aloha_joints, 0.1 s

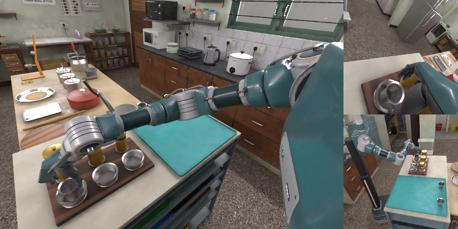R joints 57 13 -72 83 -152 71 -127, 604 97 104, 0 1 -100, 97 25 0, 70, tips 15 4 124, 24 89 126, 6 89 125, -10 40 63, -22 39 57. Torso joints 840. Base. Camera 207 234 559, 33 -76 -56, -90 -43 5
[0.997, 0.227, -1.252, 1.452, -2.651, 1.231, -2.209, 0.73, 0.015, 0.004, 0.124, 0.024, 0.089, 0.126, 0.006, 0.089, 0.125, -0.010, 0.040, 0.063, -0.022, 0.039, 0.057, 0.840, 0.000, 0.000, 0.000]

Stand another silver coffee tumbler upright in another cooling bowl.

[1.088, 0.229, -1.246, 1.508, -2.593, 1.362, -2.131, 0.73, 0.015, 0.004, 0.124, 0.024, 0.089, 0.126, 0.006, 0.089, 0.125, -0.010, 0.041, 0.065, -0.021, 0.039, 0.058, 0.840, 0.000, 0.000, 0.000]
